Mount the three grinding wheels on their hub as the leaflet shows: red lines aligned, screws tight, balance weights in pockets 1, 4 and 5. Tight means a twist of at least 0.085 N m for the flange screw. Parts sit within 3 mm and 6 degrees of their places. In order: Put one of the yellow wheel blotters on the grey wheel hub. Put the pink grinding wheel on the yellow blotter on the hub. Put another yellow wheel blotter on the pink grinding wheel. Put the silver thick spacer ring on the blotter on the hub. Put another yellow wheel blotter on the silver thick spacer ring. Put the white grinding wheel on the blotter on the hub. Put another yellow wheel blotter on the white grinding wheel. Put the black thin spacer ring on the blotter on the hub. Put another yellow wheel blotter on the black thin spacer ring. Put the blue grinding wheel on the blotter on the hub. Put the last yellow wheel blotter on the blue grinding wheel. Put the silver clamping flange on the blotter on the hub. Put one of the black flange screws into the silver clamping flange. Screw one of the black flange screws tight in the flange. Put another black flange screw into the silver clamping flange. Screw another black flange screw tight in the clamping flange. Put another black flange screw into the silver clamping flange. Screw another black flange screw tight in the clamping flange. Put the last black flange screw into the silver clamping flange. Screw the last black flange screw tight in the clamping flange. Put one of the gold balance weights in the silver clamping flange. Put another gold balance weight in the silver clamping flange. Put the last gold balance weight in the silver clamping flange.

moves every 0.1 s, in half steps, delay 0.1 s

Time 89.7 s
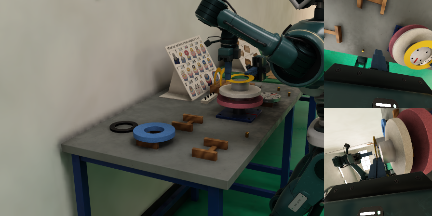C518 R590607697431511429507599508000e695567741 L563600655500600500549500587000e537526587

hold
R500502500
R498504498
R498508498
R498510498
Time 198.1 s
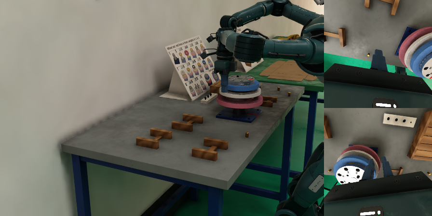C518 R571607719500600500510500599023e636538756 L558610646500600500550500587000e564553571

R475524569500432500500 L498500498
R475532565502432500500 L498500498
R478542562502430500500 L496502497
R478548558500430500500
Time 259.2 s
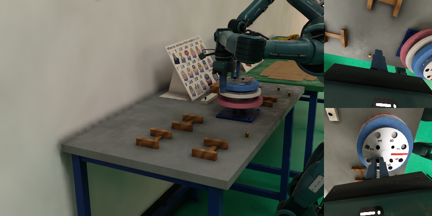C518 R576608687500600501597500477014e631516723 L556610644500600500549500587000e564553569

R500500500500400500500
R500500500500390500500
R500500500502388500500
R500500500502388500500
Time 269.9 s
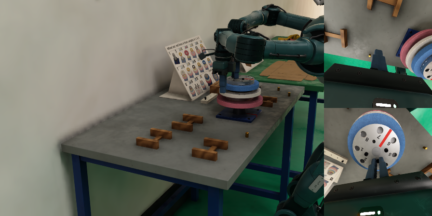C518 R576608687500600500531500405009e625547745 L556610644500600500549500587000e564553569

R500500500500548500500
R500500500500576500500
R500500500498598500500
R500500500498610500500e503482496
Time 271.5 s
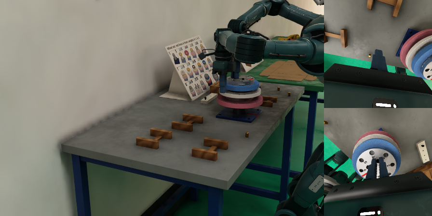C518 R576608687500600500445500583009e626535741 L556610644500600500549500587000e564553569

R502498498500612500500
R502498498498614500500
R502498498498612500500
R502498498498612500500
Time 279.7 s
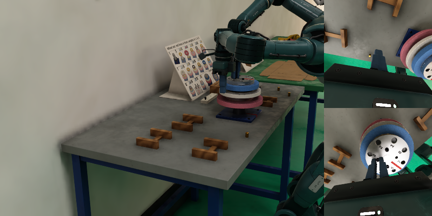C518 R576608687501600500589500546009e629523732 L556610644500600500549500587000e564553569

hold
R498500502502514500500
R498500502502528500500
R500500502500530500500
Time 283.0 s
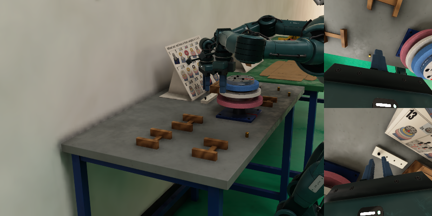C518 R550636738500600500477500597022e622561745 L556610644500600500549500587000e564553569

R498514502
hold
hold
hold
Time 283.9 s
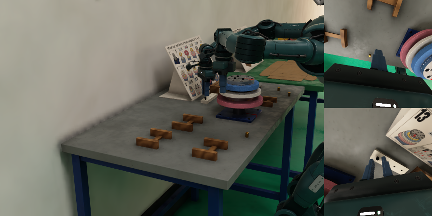C518 R550642738500600500473500596022e622565744 L556610644500600500549500587000e564553569

R500514498
hold
R498502500
R498500500500500500478
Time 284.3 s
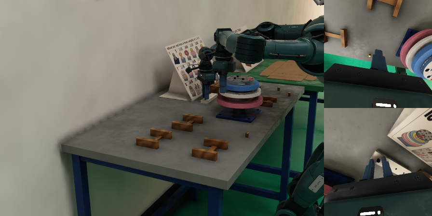C518 R550645738500600500473500596022e621567743 L556610644500600500549500587000e564553569

hold
hold
hold
hold
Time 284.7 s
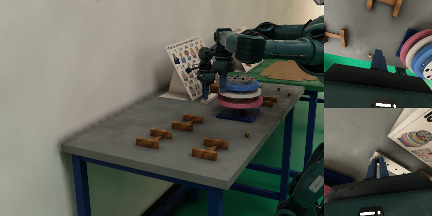C518 R550646738500600500473500596009e621567742 L556610644500600500549500587000e564553569

hold
R502492500
R502482498500498500500
R503464496500490500500e505470511
R505450491500478500500e507456509
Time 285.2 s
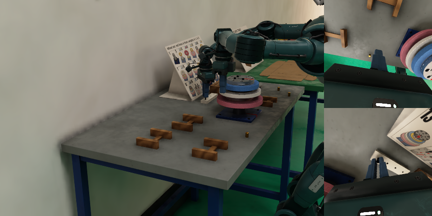C518 R550643738500600500471500596009e621566743 L556610644500600500549500587000e564553569

R510440487500458500500e514456518
R517442482498440498500e516460518
R517440480500430500500e516458518
R519446476500426500500
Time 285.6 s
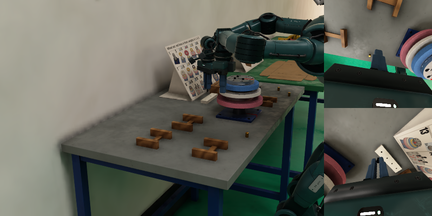C518 R552631735500600500441500581009e624557746 L556610644500600500549500587000e564553569

R519444476500426500500
R519446478500426498500
R517444478500426498500
R517446476500426500500
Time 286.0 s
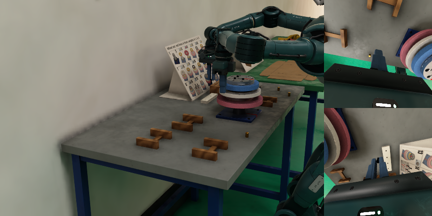C518 R556619730500600500408500539009e627550750 L556610644500600500549500587000e564554569

R517446476500426500500
R519446476500426498500
R519448476500426498500
R520450474500426500500
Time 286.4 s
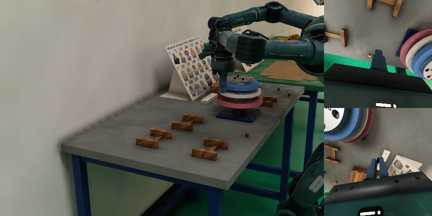C518 R560608725500600500401500486009e630545751 L556610644500600500549500587000e564554569

R522458473500426500500
R526464469500426500500e510480503
R529474464500426498500e510480501
R532484458500426498500e508490503
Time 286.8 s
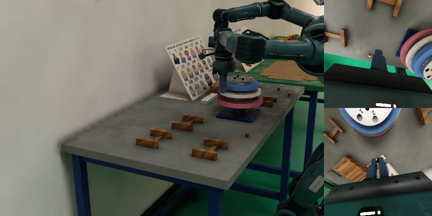C518 R565599719500600500422500437009e632541753 L556610644500600500549500587000e564554569

R536492456500426500500
R538498455500426500500
R539500453500426500500
R539500451500426498500
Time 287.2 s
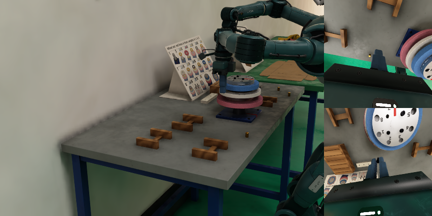C518 R573598710500600500466500406009e634539754 L556610644500600500549500587000e564554569

R539500453500426498500
R539500451500426500500e497498496
R539502451500426500500e497498496
R537500450500428500500e495502495
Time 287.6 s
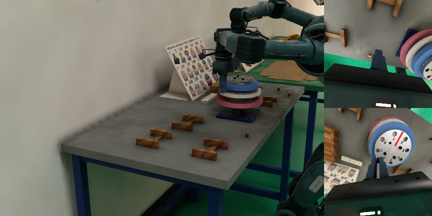C518 R581598700500600500519500402009e634540754 L556610644500600500549500587000e564554569

R534504456500434500500e493504493
R529508464500444500500
R519514476500462500500
R510520487500480498500
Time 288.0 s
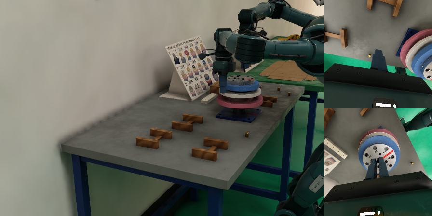C518 R588599691500600500560500420009e633540753 L556610644500600500549500587000e564554569

R504520497
R502514500
R500506500
hold
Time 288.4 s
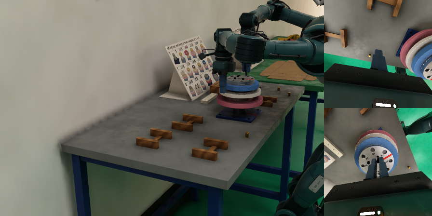C518 R589602690501600500564500423009e632542752 L556610644500600500549500587000e564554569

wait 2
R500500502
R500502502
R500504502
R500508502
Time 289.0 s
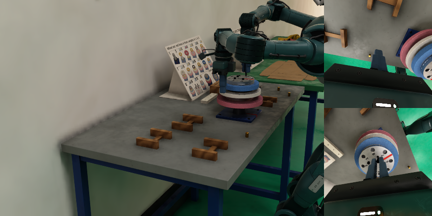C518 R589602691501600500564500423009e631543752 L556610644500600500549500587000e564554569

R500508502
R500510502
R500510500
R500510500
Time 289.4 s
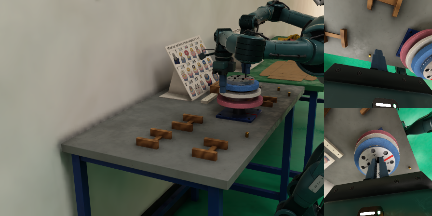C518 R588604691501600500564500423009e631544753 L556610644500600500549500587000e564554569

R500510500
R500510500
R500510500
R500508500
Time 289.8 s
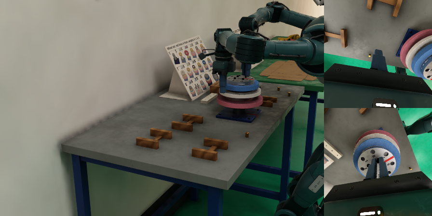C518 R588606691500600500564500423009e631545753 L556610644500600500549500587000e564554569

R500506500
hold
hold
R500502500500522500500
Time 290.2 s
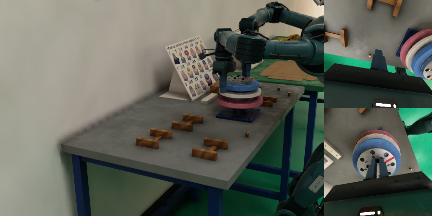C518 R589607691501600500564500423009e631545753 L556610644500600500549500587000e564554569

R500502500500548502500
R500502500500576500500
R500500500500598500500e503480496
R500500500500608500500
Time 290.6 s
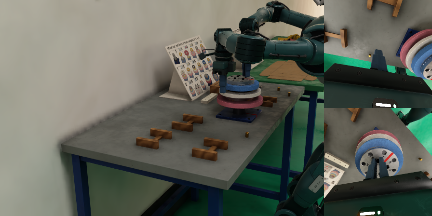C518 R589607691500600500529500404009e631544753 L556610644500600500549500587000e564554569

R500500502500610500500
R500500502498610500500e505480495
R500500502498612500500
R500500502500612500500
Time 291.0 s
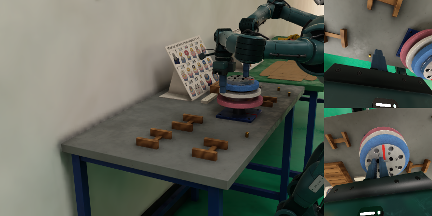C518 R589607691500600500452500412009e632540752 L556610644500600500549500587000e564553569

R500500502500612500500e503476490
R500500502500610500500
R500500502500610500500
R500500502500610500500e506470487
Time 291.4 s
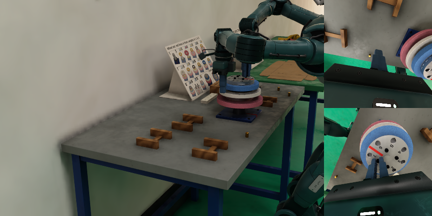C518 R589607691500600499403500474009e633535750 L556610644500600500549500587000e564553569

R500500502500610500500
R500500502500610500500
R500500502500610500500
R502500502500610500500
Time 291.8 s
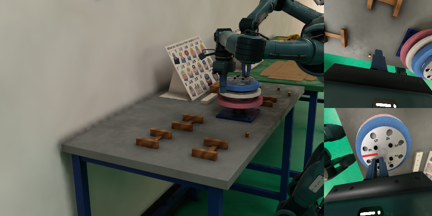C518 R588607691500600499414500551009e634530748 L556610644500600500549500587000e564554569

R502500502500612500500e507466479
R502500500500612498500
R502498500500610498500
R502498500500610500500
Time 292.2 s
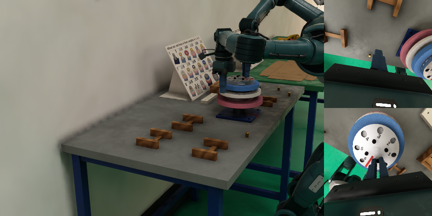C518 R588607691500600500477500597009e635524744 L556610644500600500549500587000e564553569

R502498500498610500500e510466471
R502498500498610500500
R502498498500610500500
R500498498500610498500
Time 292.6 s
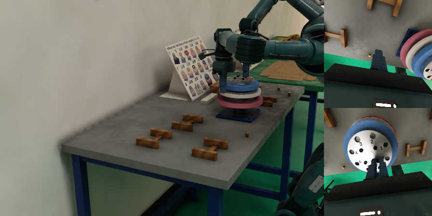C518 R588608691500600500553501585009e637517738 L556610644500600500549500587000e564554569

R500498498498610498500
R500498498498610500500
R500498498500606500500
R500498498500588500500
